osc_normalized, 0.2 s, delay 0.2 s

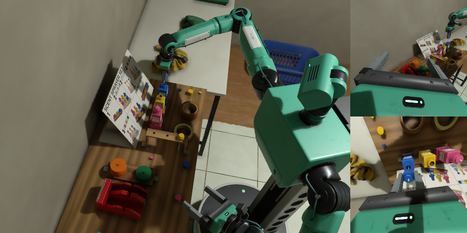R 405 -604 216, 0 0 -100, 41 91 0, 31. L 497 152 444, 52 -85 -13, -82 -44 -38, 110. Camera 766 530 1426, -23 -57 -79, -96 25 9

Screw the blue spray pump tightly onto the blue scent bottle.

[0.002, 0.001, -0.048, 0.000, 0.000, 0.000, 0.62, 0.000, 0.000, 0.000, 0.000, 0.000, 0.000, -1.00]
